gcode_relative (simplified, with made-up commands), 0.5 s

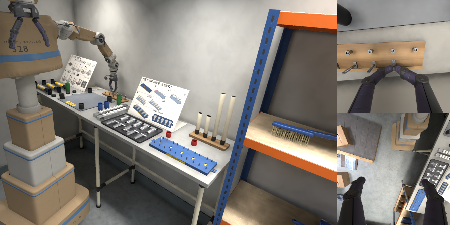R 364 -188 532, 0 0 -100, 0 100 0, 126, tips 0 -74 146, 0 74 147. L 75 734 49, 0 0 -100, -96 28 0, 4, tips 0 11 146, 0 -9 147. Base. Camera 1213 -793 670, -33 86 -39, 91 39 10

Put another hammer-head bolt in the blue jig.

T2 G91 G1 X0.1 Y0.7 Z-1.2 A0.0 B0.0 C0.0 S17.0
T2 M100 (thumb) 0.0 6.4 0.2
T2 M100 (index) 0.0 -7.1 0.2
